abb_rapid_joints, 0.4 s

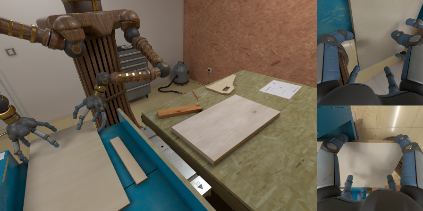R joints 107 122 -139 120 124 -34 -143, 248 -659 54, 6 18 -98, -47 87 13, 185, tips 0 -95 183, 99 6 182, 0 109 179, -110 0 179. L joints -9 64 -87 105 -117 67 49, 315 -410 70, -17 -51 -84, 49 -78 38, 145, tips 0 90 179, 80 5 180, -8 -75 181, -89 0 179. Torso joints 338. Camera 1161 -706 629, -57 63 -52, 77 64 -7
T_ROB_R: MoveAbsJ [106.6,122.4,-139.4,120.1,123.9,-33.9,-143.2], vmax, fine, tool0;
T_ROB_R: g_MoveTo 184.7;
T_ROB_R: Set_thumb [0.0,-94.8,183.2];
T_ROB_R: Set_index [99.3,5.5,182.3];
T_ROB_R: Set_middle [0.0,109.4,179.0];
T_ROB_R: Set_ring [-110.3,0.0,178.6];
T_ROB_L: MoveAbsJ [-9.1,63.7,-86.6,104.7,-117.0,66.6,48.5], vmax, fine, tool0;
T_ROB_L: g_MoveTo 145.4;
T_ROB_L: Set_thumb [0.0,89.9,178.8];
T_ROB_L: Set_index [80.4,5.4,179.9];
T_ROB_L: Set_middle [-7.5,-75.1,180.5];
T_ROB_L: Set_ring [-89.3,0.0,179.0];
Set_torso [338.0];

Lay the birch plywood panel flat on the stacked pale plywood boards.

T_ROB_R: MoveAbsJ [106.8,121.8,-139.1,120.2,124.3,-35.0,-144.5], vmax, fine, tool0;
T_ROB_R: g_MoveTo 173.8;
T_ROB_R: Set_thumb [0.0,-92.9,183.4];
T_ROB_R: Set_index [108.6,0.4,179.2];
T_ROB_R: Set_ring [-110.2,0.1,178.7];
T_ROB_L: MoveAbsJ [-8.9,63.0,-86.5,105.0,-118.4,65.8,50.0], vmax, fine, tool0;
T_ROB_L: g_MoveTo 131.0;
T_ROB_L: Set_thumb [0.0,89.8,179.2];
T_ROB_L: Set_index [90.4,-0.6,178.4];
T_ROB_L: Set_middle [-12.7,-66.3,178.7];
T_ROB_L: Set_ring [-89.9,0.0,179.0];
